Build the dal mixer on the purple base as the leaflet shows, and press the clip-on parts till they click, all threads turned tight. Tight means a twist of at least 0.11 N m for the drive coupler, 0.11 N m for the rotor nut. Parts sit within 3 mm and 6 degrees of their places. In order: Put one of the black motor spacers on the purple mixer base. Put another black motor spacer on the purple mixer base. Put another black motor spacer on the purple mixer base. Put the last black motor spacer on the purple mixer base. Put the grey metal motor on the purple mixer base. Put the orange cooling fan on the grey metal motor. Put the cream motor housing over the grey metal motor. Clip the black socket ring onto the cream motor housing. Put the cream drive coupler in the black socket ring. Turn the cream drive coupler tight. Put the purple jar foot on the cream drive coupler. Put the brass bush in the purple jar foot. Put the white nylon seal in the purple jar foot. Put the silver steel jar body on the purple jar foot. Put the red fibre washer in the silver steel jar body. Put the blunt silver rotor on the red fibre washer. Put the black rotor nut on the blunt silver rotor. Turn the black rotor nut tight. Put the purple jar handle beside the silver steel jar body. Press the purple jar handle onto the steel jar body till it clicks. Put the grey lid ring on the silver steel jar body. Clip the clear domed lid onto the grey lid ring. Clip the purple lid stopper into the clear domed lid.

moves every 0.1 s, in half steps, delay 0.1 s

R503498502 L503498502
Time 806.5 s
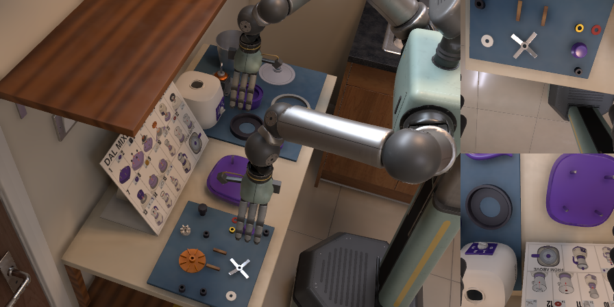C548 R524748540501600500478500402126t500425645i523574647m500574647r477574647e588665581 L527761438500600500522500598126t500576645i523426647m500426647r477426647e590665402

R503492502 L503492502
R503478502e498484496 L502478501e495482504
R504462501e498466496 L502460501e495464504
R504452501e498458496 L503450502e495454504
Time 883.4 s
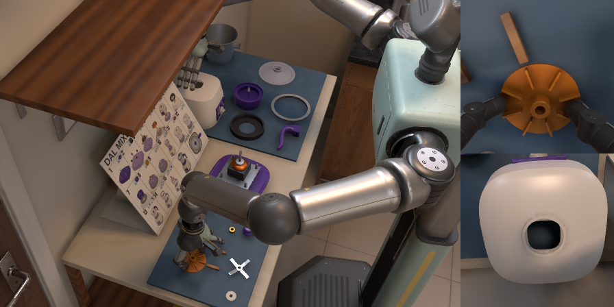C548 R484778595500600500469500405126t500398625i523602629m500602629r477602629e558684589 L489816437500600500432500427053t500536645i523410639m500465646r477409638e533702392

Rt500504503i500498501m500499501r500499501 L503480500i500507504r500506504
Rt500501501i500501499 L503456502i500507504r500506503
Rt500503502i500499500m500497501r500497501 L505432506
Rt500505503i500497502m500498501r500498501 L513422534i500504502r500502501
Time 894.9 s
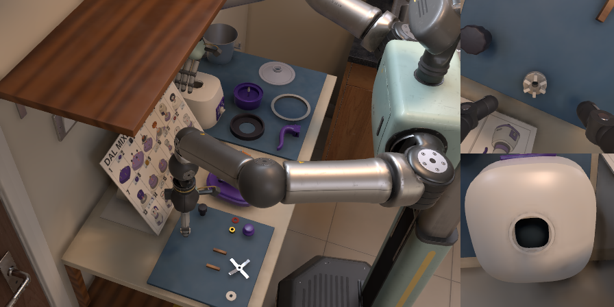C548 R482778592500600500469500405126t500402629i523597632m500596632r477597632e556686587 L482803460501600500507500400071t500545645i523398629m500457646r477402633e528698411

R506508499t500504503i500496502m500496502r500497501
R510522500t500507506i500492505m500494503r500494503
R514540500500502500500t500505504i500495503m500495503r500495503e494534505
R516554502t500504504i500495503m500495504r500495504e494544508
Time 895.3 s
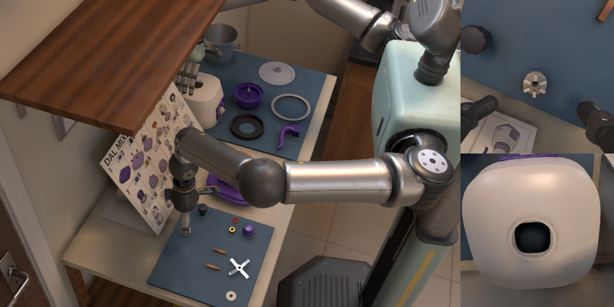C548 R484783592500600500468500405126t500407633i523591636m500592635r477592635e556689588 L482803460501600500507500400071t500545645i523398629m500457646r477402633e528698411

R510554503t500505504i500495504m500495504r500495504
R506546502t500503502i500498502m500498502r500498502
R504530498t500509505i500495503m500495503r500495503
R505514496t500502501i500498501m500498501r500497501
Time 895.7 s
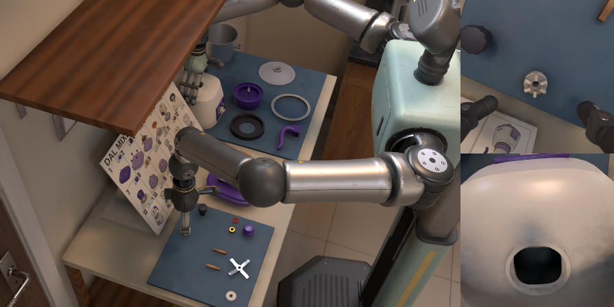C548 R485794592500600500468500405126t500411637i523587638m500588638r477588638e556695590 L482803460501600500507500400071t500545645i523398629m500457646r477402633e528698411

R502504497t500504503i500497502m500497502r500496502
Rt500509505i500495503m500495503r500494503
Rt500514507i500492504m500492504r500493504
Rt500498499i500502499m500501499r500502499
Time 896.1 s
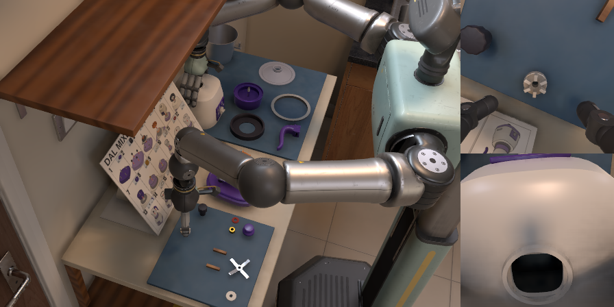C548 R484794592500600500468500405126t500416639i523584641m500584640r477584640e556696590 L482803460501600500507500400071t500545645i523398629m500457646r477402633e528698411

R504498498t500503501i500498501m500498501r500500501
Rt500518508i500490505m500490505r500492504
Rt500534511i500481507m500481508r500483507
Rt500539511i500479508m500478508r500481507
Rt500540511i500479508r500481507
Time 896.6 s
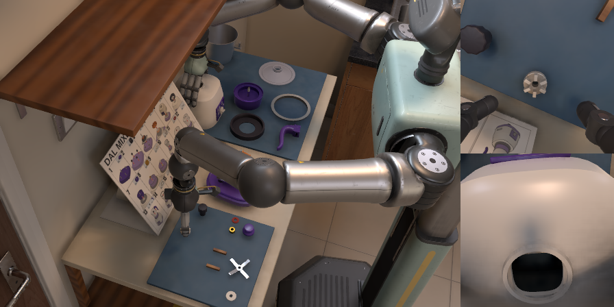C548 R484794592500600500468500405126t500417640i523582641m500583641r477582641e556695590 L482803460501600500507500400071t500545645i523398629m500457646r477402633e528698411

Rm500479508
hold
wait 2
R503490500 Lt500498500m500502500
R506474499 Lt500495500m500506500
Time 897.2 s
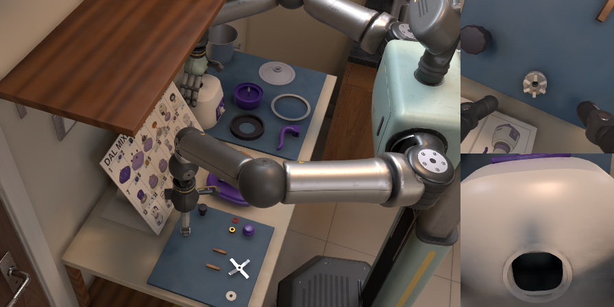C548 R485794592500600500468500405126t500417641i523583641m500583641r477582641e556695589 L482803460501600500507500400071t500545645i523398629m500457646r477402633e528698411

R513444492 Lt500491500m500509500
R529422479500502500500 Lt500489500m500510500
R559418461 Lt500495500m500505500
R584430444500502500500 Lt500495500m500504500
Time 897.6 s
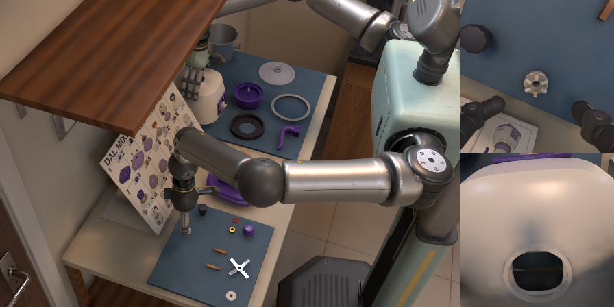C548 R488782590500600500467500405126t500418641i523583641m500583641r477583641e563686596 L482803460501600500507500400053t500537645i523398629m500466646r477402633e528698411

R596444438498504499500e555466547 Lt500498500m500503500
R599452433e552460534 Lt500495499i500503503m500508499r500497498
R601458430500504497500e548464526 Lt500498500i500500499m500501500r500495496
R603460428e546458518 Lt500497500i500501500m500503500r500496496
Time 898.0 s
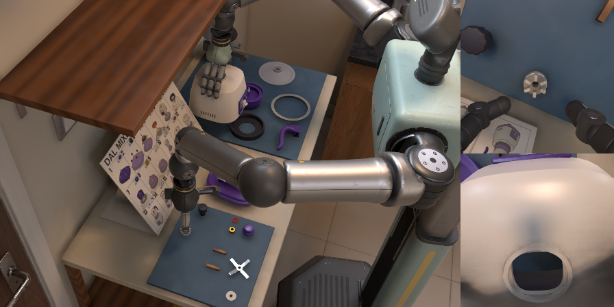C548 R509771576499600500466500406126t500418641i523583641m500583641r477583641e576678606 L482803460501600500507500400044t500533644i523398630m500471646r477401632e528698411

R605458428498504499500e542462513 Lt500500501i500499499m500497501
R601456427e535460505 Li500496496r500498498
R585454415498504499500e516454484 Li500496496r500498498
R558454401e488454465 Li500496496m500499500
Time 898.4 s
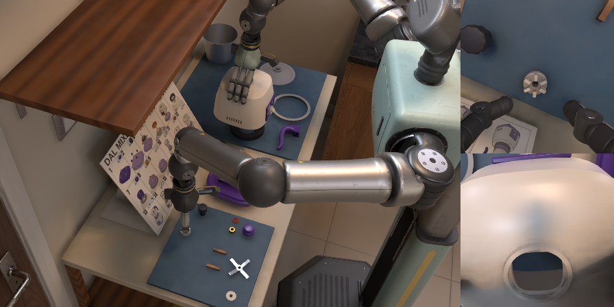C548 R528763563499600500463500407126t500418641i523583641m500583641r477583641e584671608 L482803460501600500507500400045t500533645i523401632m500470647r477401632e528698411

R519454386500504497500e458458441
R482458380500504497500e436462420 Li500496496
R463470376500504497500t500538510i500478508m500477508e425470405
R460482376e427480402 Lr500497498
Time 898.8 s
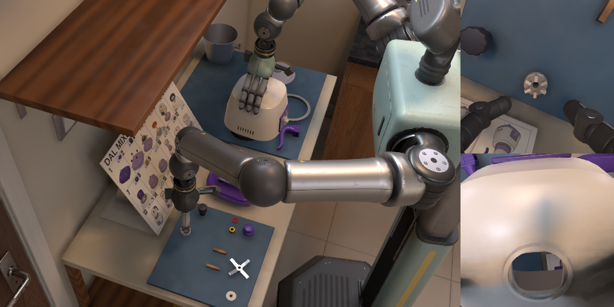C548 R533754541499600501461500408126t500418641i523583641m500583641r477583641e578662597 L483803460501600500507500400046t500533645i523401632m500469647r477401633e528698411

R463490383498502499500e435490405
R467496391497502500500e443498408 Lr500496496
R476498419499502502500e459502429
R486498451499502502500e477504457 Lr500498498
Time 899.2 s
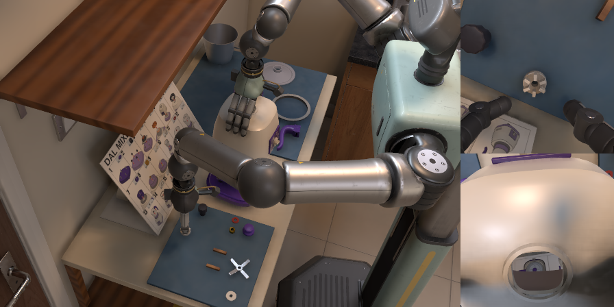C548 R525752516501600500459501409126t500418641i523583641m500583641r477582641e564659576 L482803460501600500507500400046t500533645i523401632m500469647r477399631e528698411

R494496481e489502480
hold
hold
hold
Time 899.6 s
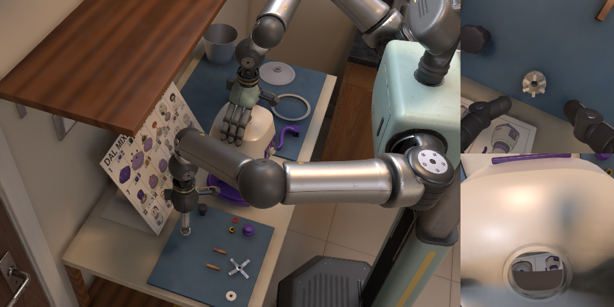C548 R522752509500600500458500409126t500418641i523582641m500583641r477582641e561659570 L482803460501600500507500400046t500533645i523401632m500469647r477397629e528698411

R503498500
hold
hold
hold
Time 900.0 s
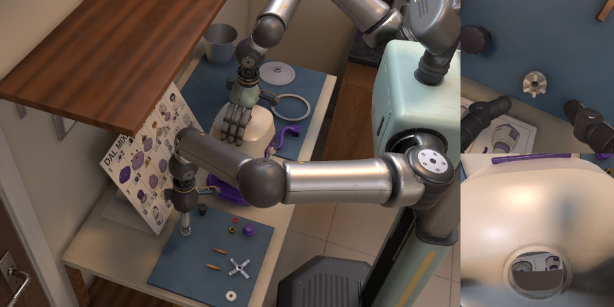C548 R522752509500600500458500409126t500418641i523582641m500583641r477582641e561659571 L482803460501600500507500400046t500533645i523401632m500469647r477397629e528698411

hold
R503504502
R503514502501498498500
R503534502
R502554501501500498500
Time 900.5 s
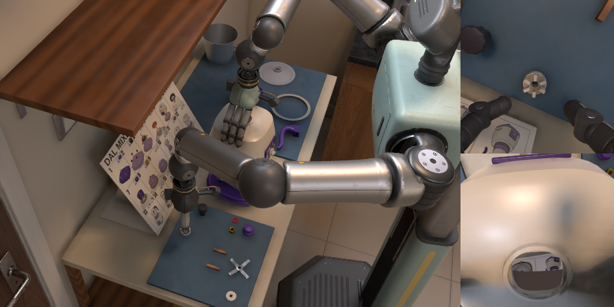C548 R522754510501600500458500409126t500418641i523582641m500583641r477582641e560660570 L482803460501600500507500400046t500533645i523401632m500469647r477397629e528698411

R502572501
R502580501e473542493
R503580502
R503572502
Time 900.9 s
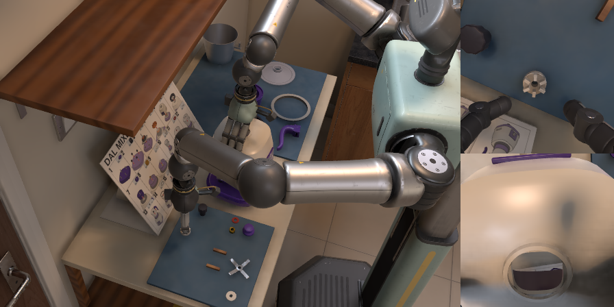C548 R522771510502600501458501409126t500418641i523582641m500583641r477582641e554670569 L482803460501600500507500400046t500533645i523401632m500469647r477397629e528698411

R503556500t500537510m500476509
R503538500
R502524501
R502512501
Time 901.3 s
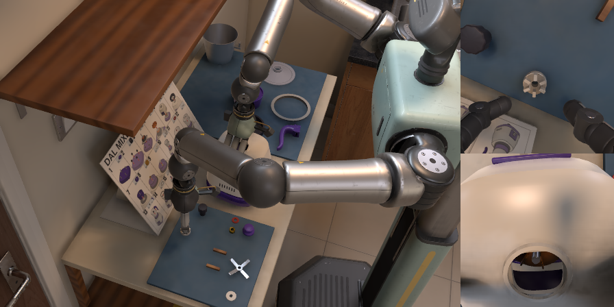C548 R522782510502600501458501409126t500417641i523582641m500583641r477582641e551676569 L482803460501600500507500400046t500533645i523401632m500469647r477397629e528698411

R503504500
hold
hold
hold
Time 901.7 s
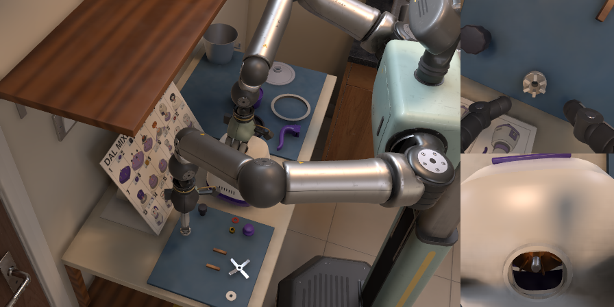C548 R522784510501600500458501409126t500417641i523582641m500583641r477582641e550677569 L482803460501600500507500400046t500533645i523401632m500469647r477397629e528698411

hold
hold
R503494502
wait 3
R502500501
R504504501
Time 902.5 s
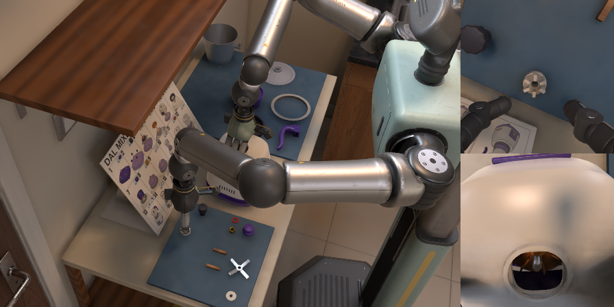C548 R522784510501600500458501409126t500417641i523582641m500583641r477582641e550677569 L482803460501600500507500400046t500533645i523401632m500469647r477397629e528698411

R504508501
R504508501
R503508500
R503508500
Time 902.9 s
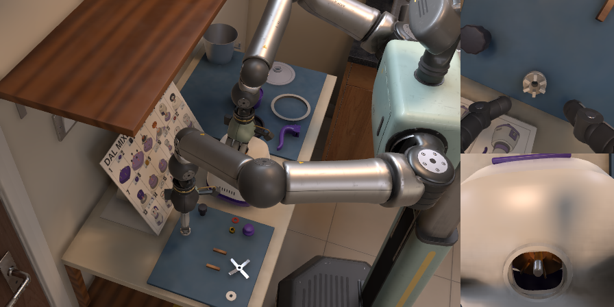C548 R523786510501600500458501409126t500417641i523582641m500583641r477582641e550678569 L482803460501600500507500400046t500533645i523401632m500469647r477397629e528698411

R502508501
R502508501
R502508501e497502490
Rt500536510i500477508
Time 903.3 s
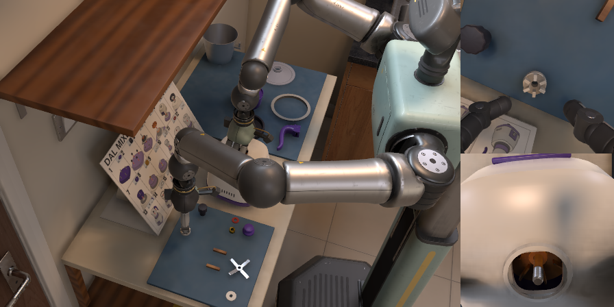C548 R523789510501600500458501409126t500417641i523582641m500583641r477582641e549679568 L482803460501600500507500400046t500533645i523401632m500469647r477397629e528698411

R504496501e498504499
Re497510500
hold
hold
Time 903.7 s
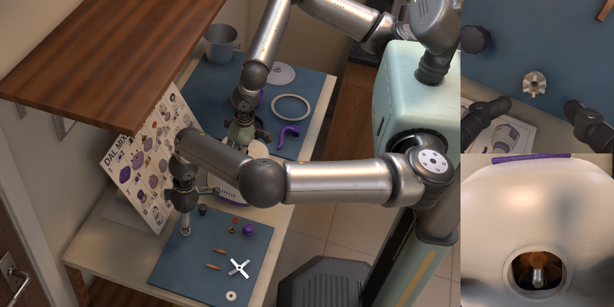C548 R523789510501600500458501409126t500417641i523582642m500583641r477582641e549680569 L482803460501600500507500400046t500533645i523401632m500469647r477397629e528698411

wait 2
R502500501t500523508i500486506m500484506r500488505
Rt500505502i500497501m500497501r500497501
Rt500499500i500501500m500501500r500501500
Ri500501499m500501499r500501499
R503498500503500500500t500501500i500501499m500501499r500501499
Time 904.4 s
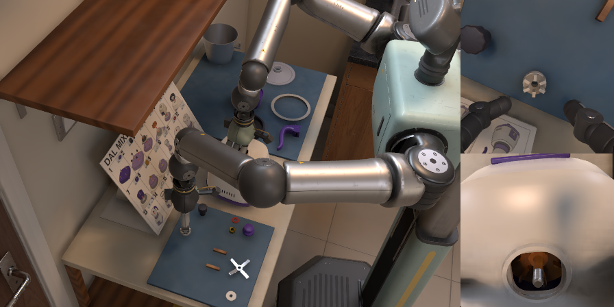C548 R523789510501600500458501409126t500415639i523583641m500584641r477583641e549680569 L482803460501600500507500400046t500533645i523401632m500469647r477397629e528698411

Rt500501500i500501499m500501499r500501499
R503498500t500498498i500504497m500504497r500504497
Rt500491494i500507495m500507495r500508495
Rt500489491i500510493m500510494r500511493
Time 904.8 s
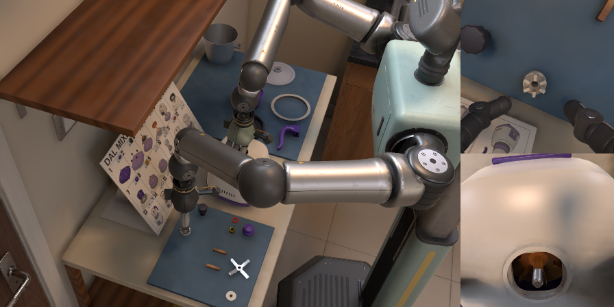C548 R523789510502600502458502409126t500414638i523586639m500587638r477586639e549680568 L482803460501600500507500400046t500533645i523401632m500469647r477397629e528698411

Rt500491493m500508495r500510494
Rt500495496m500504498r500505497
Ri500501500m500500499r500501500
R503494500m500499500r500498501
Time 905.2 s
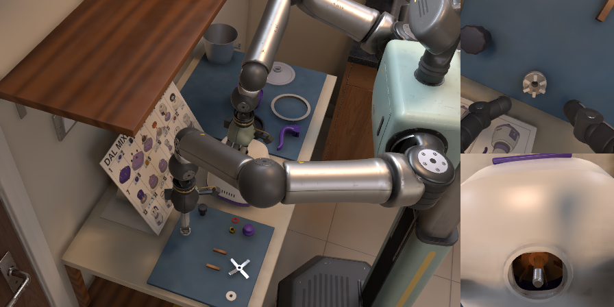C548 R523789510502600502458502409126t500405631i523594634m500595633r477596633e549680568 L482803460501600500507500400046t500533645i523401632m500469647r477397629e528698411

R503482500
R503464502
R505438511
R507430532
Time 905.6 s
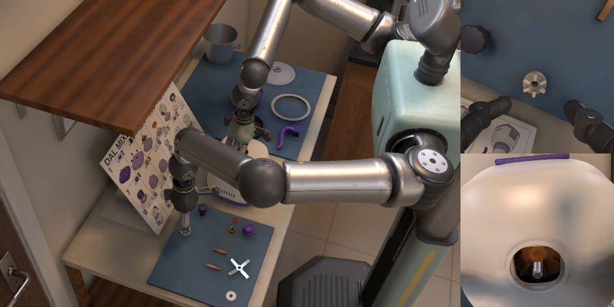C548 R523783511502600502458502409126t500404631i523594634m500594633r477594634e551675570 L482803460501600500507500400046t500533645i523401632m500469647r477397629e528698411

R511456574499502502500
R515486614499506502500e550492589
R518504630498506499500e556502594
R518510630500506500500e558510591
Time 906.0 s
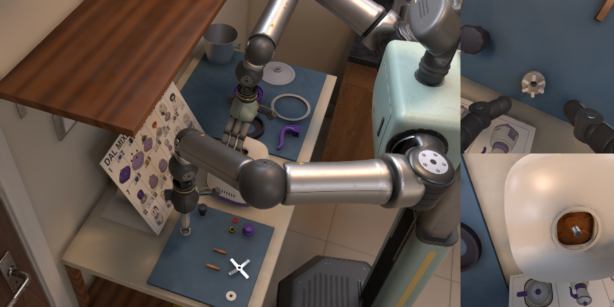C548 R525776528501600501456501410126t500404631i523594634m500594633r477594634e562672587 L482803460501600500507500400046t500533645i523401632m500469647r477397629e528698411

R519516629500506500500e560518584
R518526620500504500500e557524575
R516546609502504501500e547546565
R513566595502504501500e535566557
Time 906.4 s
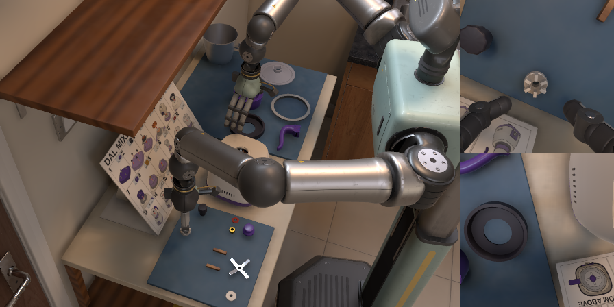C548 R528781555500600500453500412126t500404631i523594634m500594633r477594634e576678605 L482803460501600500507500400046t500533645i523401632m500469647r477397629e528698411

R511586574e520576541
R509590553503502500500e508570527
R507568535e499552512
R504540518502502501500e501534508
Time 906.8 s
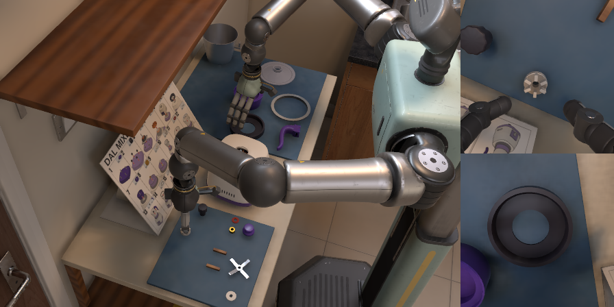C548 R530799571501600500451501413126t500404631i523594634m500594633r477594634e579693613 L482803460501600500507500400046t500533645i523401632m500469647r477397629e528698411

R504516505
hold
R501496498
hold
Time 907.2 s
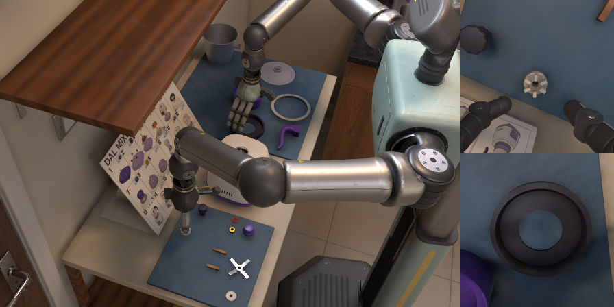C548 R530802572500600501450501413126t500404631i523594634m500594633r477594634e580695613 L482803460501600500507500400046t500533645i523401632m500469647r477397629e528698411

R501500498t500503503i500499500m500497502r500498501
R502510497t500506505i500496502m500494504r500495503
R503522495t500510507i500492505m500491507r500491506
R503540492t500512508i500490507m500489508r500489508e488536496
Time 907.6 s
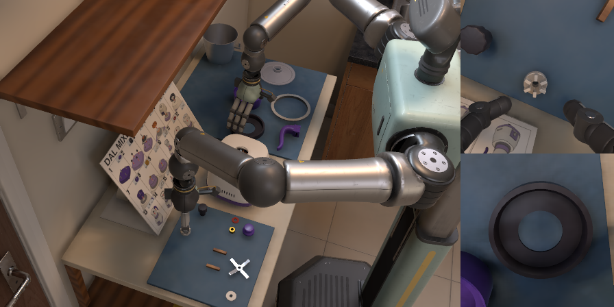C548 R530804572500600501450501413126t500407634i523592635m500591636r477591635e579695613 L482803460501600500507500400046t500533645i523401632m500469647r477397629e528698411

R503552492t500512508i500489508m500488508r500488508e486546495
R503550495499500502500t500509506i500490507m500493504r500495504
R501536496t500504503i500494503m500494503r500495503
R503522500t500501500m500497501r500498501
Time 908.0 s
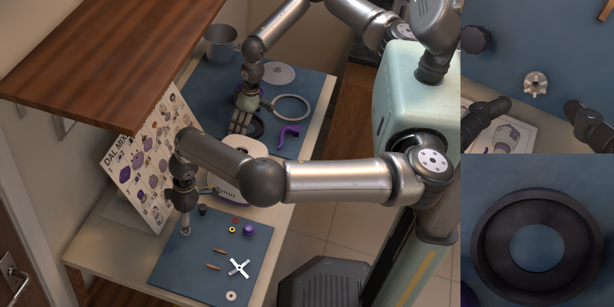C548 R530815571500600500450500413126t500419642i523580644m500580644r477581643e577703613 L482803460501600500507500400046t500533645i523401632m500469647r477397629e528698411

R504510498t500507503i500495502m500494503r500494503
Rt500501501i500499501m500499501r500498501
R501498498t500504502i500499501m500499501r500496502
Rt500499500i500501500m500501500r500501500
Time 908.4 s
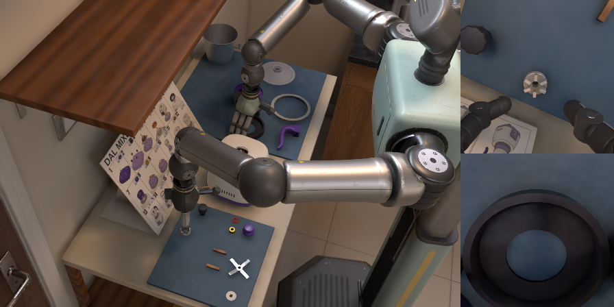C548 R530817571500600500450500413126t500422644i523577645m500577645r477577645e577705612 L482803460501600500507500400046t500533645i523401632m500469647r477397629e528698411

Ri500499500r500500499
Ri500499500r500500499
Ri500499500
Ri500501500m500500499
R502500497r500501500
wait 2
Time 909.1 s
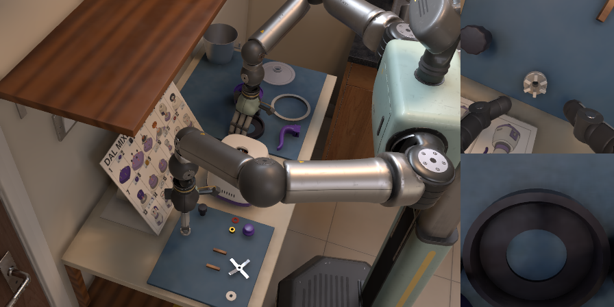C548 R530817571500600500450500413126t500421644i523578645m500577644r477577644e577705612 L482803460501600500507500400046t500533645i523401632m500469647r477397629e528698411

R501490498i500499500
R501484498
R501486498
Rm500500501
